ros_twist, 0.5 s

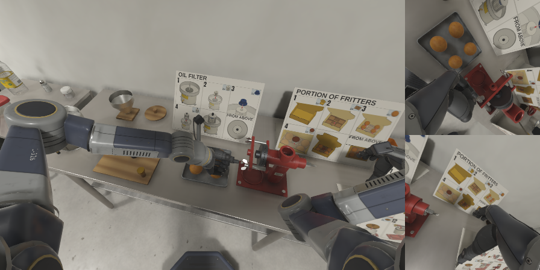R 358 -477 1071, 0 0 -100, 91 -42 0, 96, tips 15 -12 123, 21 106 124, 4 106 125, -13 107 122, -28 104 102. L 428 -117 1002, -4 -96 -28, -38 -25 89, 0, tips 21 -44 80, 17 -48 124, 6 -44 74, -10 -40 66, -22 -39 60. Base. Head 0 50. Camera 111 -1 1527, 64 0 -77, 0 -100 0

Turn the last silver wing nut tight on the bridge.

right_twist: {linear: {x: 0.000, y: 0.000, z: 0.000}, angular: {x: 0.00, y: 0.00, z: 0.00}}
right_gripper: {position: 0.096}
right_thumb: {thumb_x: 0.000, thumb_y: 0.000, thumb_z: 0.000}
right_index: {index_x: 0.000, index_y: 0.000, index_z: 0.000}
right_middle: {middle_x: 0.000, middle_y: 0.000, middle_z: 0.000}
right_ring: {ring_x: 0.000, ring_y: 0.000, ring_z: 0.000}
right_little: {little_x: 0.000, little_y: 0.000, little_z: 0.000}
left_twist: {linear: {x: -0.039, y: -0.039, z: -0.021}, angular: {x: 0.00, y: 0.00, z: 0.00}}
left_gripper: {position: 0.000}
left_thumb: {thumb_x: 0.000, thumb_y: 0.000, thumb_z: 0.000}
left_index: {index_x: 0.000, index_y: 0.000, index_z: 0.000}
left_middle: {middle_x: 0.000, middle_y: 0.000, middle_z: 0.000}
left_ring: {ring_x: 0.000, ring_y: 0.000, ring_z: 0.000}
left_little: {little_x: 0.000, little_y: 0.000, little_z: 0.000}
cmd_vel: {linear: {x: 0.000, y: 0.000}, angular: {z: 0.000}}
head: {pan: 0.00, tilt: 0.00}
